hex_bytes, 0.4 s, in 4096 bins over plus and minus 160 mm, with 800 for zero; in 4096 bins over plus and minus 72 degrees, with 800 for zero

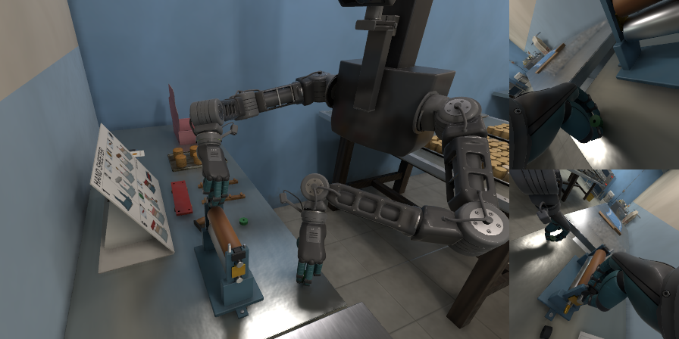R -96 413 598, -18 98 -8, 41 0 -91, 14, tips 14 33 124, 24 62 125, 6 62 125, -10 43 56. L 139 573 502, 0 100 0, 12 0 99, 19, tips 15 -30 124, 24 -65 125, 6 -64 125, -10 -41 64. Base. Camera 588, 1 48 88, 100 -3 0

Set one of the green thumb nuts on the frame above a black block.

800800800800800800FFF7EC6E787381E8918348088948458008008008347916FC7F880C80FF627FB7D27F17FD82D7EE7F78287F68007F87EB800800800
